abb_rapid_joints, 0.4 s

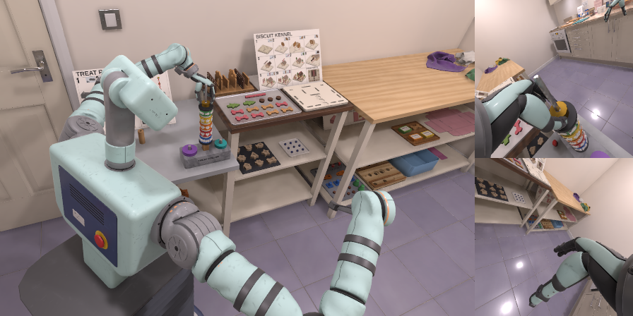R joints -10 83 41 109 110 -89 39, 430 -499 268, 0 0 -100, 100 0 0, 81, tips 13 -10 103, 18 89 104, 3 90 105. L joints 76 64 -39 80 136 -90 20, 582 206 292, -24 -28 -93, -71 71 -3, 16, tips 13 -19 104, 13 -59 105, 6 -36 55. Torso joints 189. Base. Camera -212 -526 942, 62 43 -65, 62 -78 8
T_ROB_R: MoveAbsJ [-9.9,83.5,41.3,108.7,109.9,-89.4,38.8], vmax, fine, tool0;
T_ROB_R: g_MoveTo 80.6;
T_ROB_R: Set_thumb [12.6,-10.4,103.3];
T_ROB_R: Set_index [17.8,89.0,104.3];
T_ROB_R: Set_middle [3.4,89.6,105.3];
T_ROB_L: MoveAbsJ [76.4,63.5,-39.3,79.5,136.1,-90.3,19.5], vmax, fine, tool0;
T_ROB_L: g_MoveTo 15.5;
T_ROB_L: Set_thumb [13.4,-19.4,104.2];
T_ROB_L: Set_index [13.3,-58.9,105.3];
T_ROB_L: Set_middle [5.8,-36.3,54.9];
Set_torso [189.0];
Set_base [0.0,0.0,0.0];

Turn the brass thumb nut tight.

T_ROB_R: MoveAbsJ [-10.1,83.3,41.6,108.9,109.9,-89.5,38.9], vmax, fine, tool0;
T_ROB_R: Set_thumb [12.6,-10.3,103.3];
T_ROB_L: MoveAbsJ [84.8,52.8,-41.9,57.8,156.1,-117.8,2.8], vmax, fine, tool0;
T_ROB_L: g_MoveTo 0.9;
T_ROB_L: Set_thumb [12.9,-29.7,102.1];
T_ROB_L: Set_index [13.7,-49.0,103.0];
T_ROB_L: Set_middle [5.8,-36.8,54.0];
Set_base [-0.1,0.0,0.0];
